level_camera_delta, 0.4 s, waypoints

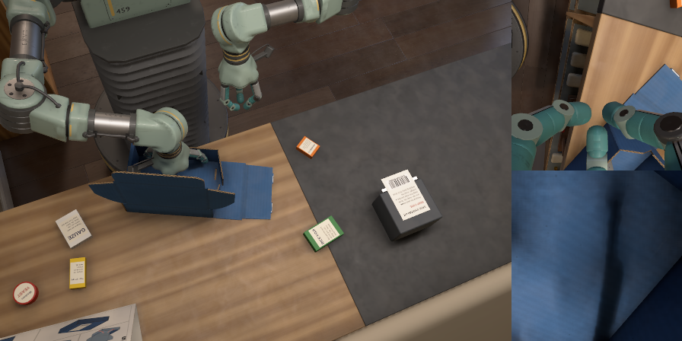R -132 1159 481, -1 100 0, 4 0 100, 142, tips 0 -84 146, 72 42 145, -72 42 145. L 31 1056 632, 10 97 -21, 91 -18 -38, 12, tips 0 14 147, 12 -7 147, -12 -7 146. Base. Camera 2024, 6 92 39, 100 -6 0

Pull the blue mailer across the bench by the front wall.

R485504521500469500499t500501499i500500500m500500500 L500500501500500501501t500500500i500500500m500500500 B500500500
